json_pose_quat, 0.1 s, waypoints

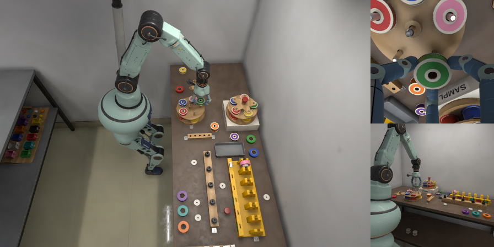R 384 -43 132, 0 -1 -100, 91 41 0, 46, tips 0 -30 146, 27 16 146, -26 16 146. Base. Camera 242 -947 1290, 3 54 -84, 100 -5 0
{"arm": {"position": [0.384, -0.043, 0.132], "rotation": [0.001, 0.544, 0.839, -0.003], "gripper": 0.046, "thumb": [0.000, -0.030, 0.146], "index": [0.027, 0.016, 0.146], "middle": [-0.026, 0.016, 0.146]}, "base": [0.000, 0.000, 0.000]}

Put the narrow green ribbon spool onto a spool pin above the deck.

{"arm": {"position": [0.386, -0.037, 0.126], "rotation": [0.001, 0.543, 0.839, 0.000], "gripper": 0.031, "thumb": [0.000, -0.018, 0.142], "index": [0.012, 0.006, 0.140], "middle": [-0.012, 0.007, 0.140]}, "base": [-0.001, 0.000, 0.000]}
